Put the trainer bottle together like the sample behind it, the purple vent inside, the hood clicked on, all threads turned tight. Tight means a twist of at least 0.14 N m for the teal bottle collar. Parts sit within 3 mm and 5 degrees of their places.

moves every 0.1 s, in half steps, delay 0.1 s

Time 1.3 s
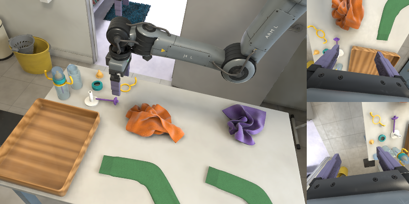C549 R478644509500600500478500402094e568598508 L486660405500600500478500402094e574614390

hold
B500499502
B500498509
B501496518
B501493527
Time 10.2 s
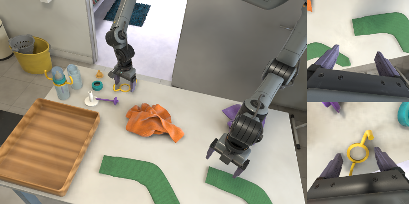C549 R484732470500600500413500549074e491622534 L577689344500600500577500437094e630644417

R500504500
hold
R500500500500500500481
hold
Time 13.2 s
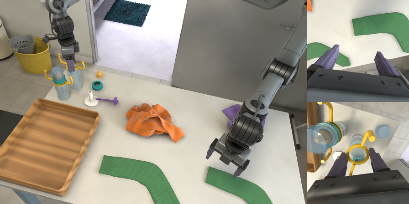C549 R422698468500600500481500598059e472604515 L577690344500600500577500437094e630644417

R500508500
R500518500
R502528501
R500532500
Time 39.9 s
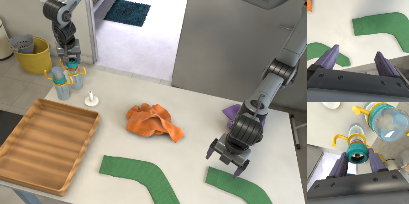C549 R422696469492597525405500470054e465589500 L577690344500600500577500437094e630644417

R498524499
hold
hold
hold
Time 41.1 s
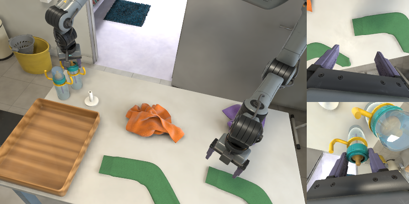C549 R422700469492597525405499470054e466591498 L577690344500600500577500437094e630644417

R502498501
hold
hold
R500502500
R500506500
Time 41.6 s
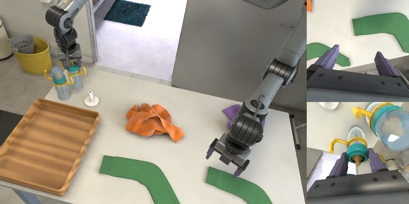C549 R422699469491596525405499470054e466591498 L577690344500600500577500437094e630644417

hold
hold
hold
R500506500
R500510500500500500510
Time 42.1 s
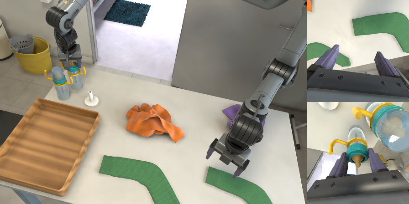C549 R422700469491596525405499470054e467591497 L577690344500600500577500437094e630644417

hold
hold
hold
R502508501
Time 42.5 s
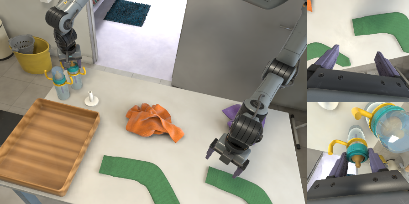C549 R422701469492596525405500470058e467592497 L577690344500600500577500437094e630644417

hold
R499500502498500499500
R500502500487500495500
R502506497473500491500
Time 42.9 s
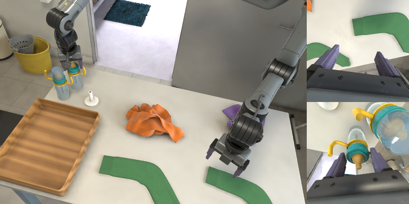C549 R422702469493597523405500470064e467592499 L577690344500600500577500437094e630644417

R499506497467500489500
R500504496468500491500
R500502496481500493500
hold
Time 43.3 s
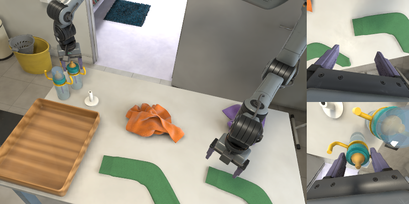C549 R422703469500600502405500470064e465591510 L577690344500600500577500437094e630644417

hold
hold
R502500501500500500479
hold
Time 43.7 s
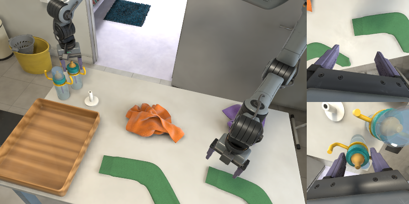C549 R422703468500600500405500470064e465591510 L577690344500600500577500437094e630644417

R500500500
hold
hold
hold
R500502500
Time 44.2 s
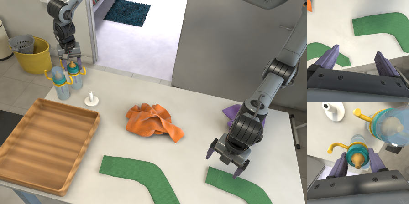C549 R422703468500600500405501470054e465591510 L577690344500600500577500437094e630644417

R502508501
R504510500499524502500
R504510500499564502500
R503510502500592500500
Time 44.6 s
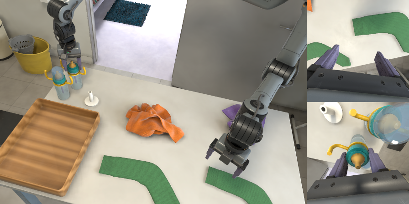C549 R422703468500600500400500492054e466592511 L577690344500600500577500437094e630644417

R502510501500602500500
R503510502502604501500
R503510502502604501500
R503510502500604500500
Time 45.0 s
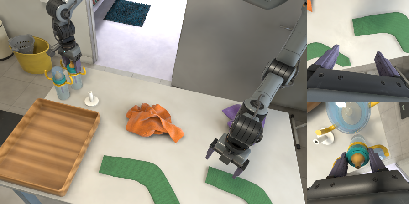C549 R422703468501600500423501564054e467595512 L577690344500600500577500437094e630644417

R503510502502604501500
R503510502502604501500
R503510502502604501500
R503510502500604500500
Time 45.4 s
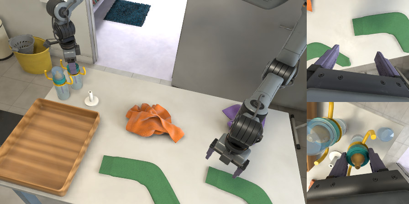C549 R422703468500600499491501600054e469598513 L577690344500600500577500437094e630644417

R503510502500604500500
R503510502503604499500
R503510502501602498500
R503510502500604500500
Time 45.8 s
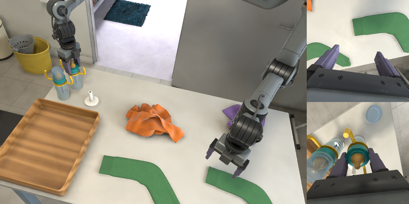C549 R422703468500600499563500578054e470602513 L577690344500600500577500437094e630644417

R503510502500604500500
R503510502501604498500
R503510502501604498500
R505510503501604498500
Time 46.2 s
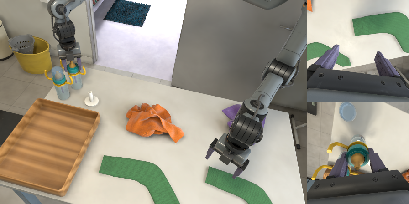C549 R422703468500600500599500510054e472605514 L577690344500600500577500437094e630644417

R505510503500604500500
R506510501500602500500
R504510500501602498500
R503510502499604497500
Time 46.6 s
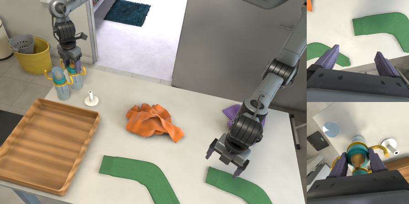C549 R422703468499600500578501438054e475608513 L577690344500600500577500437094e630644417

R505510503498604499500
R506510501500604500500
R504512500500604500500
R504510500498604499500
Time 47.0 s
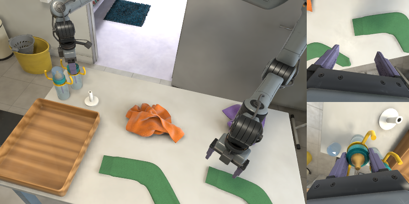C549 R422703468500600501511501401054e477612513 L577690344500600500577500437094e630644417

R506510501498604499500
R504510500500604500500
R504510500500604500500
R503508502499580502500
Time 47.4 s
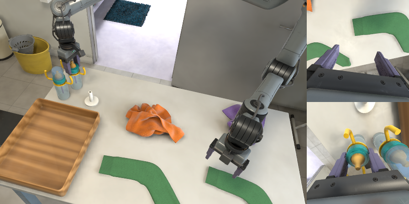C549 R422704468500600501438501421054e480615512 L577690344500600500577500437094e630644417

R502504501499540502500
R500500500500512500510
hold
hold
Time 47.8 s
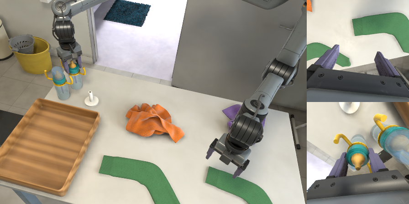C549 R422704468500600501425501434055e481616511 L577690344500600500577500437094e630644417

hold
hold
hold
R500500500500476500500
R500500500500432500500
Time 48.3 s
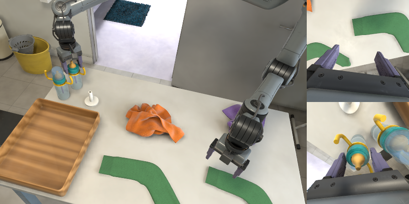C549 R422704468500600501430500428064e480616512 L577690344500600500577500437094e630644417

R499500502500404500500
R500500500500396500500
R500500500500394500500
R500500500498394499500
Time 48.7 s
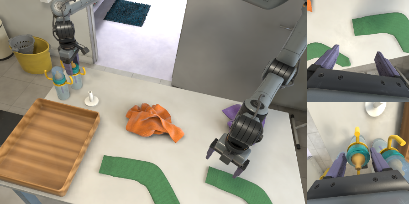C549 R422704468500600500500500400064e478613513 L577690344500600500577500437094e630644417

R500500500500396500500
R500500500500396500500
R500500500500394500500
R498498499500394500500
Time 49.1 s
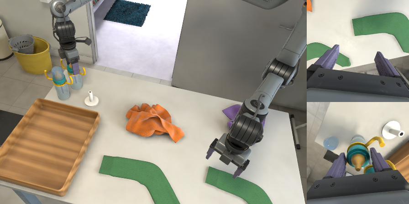C549 R422704468500600500572500431064e475609514 L577690344500600500577500437094e630644417

R500500500500396500500
R500500500500396500500
R500500500500394500500
R500500500500394500500
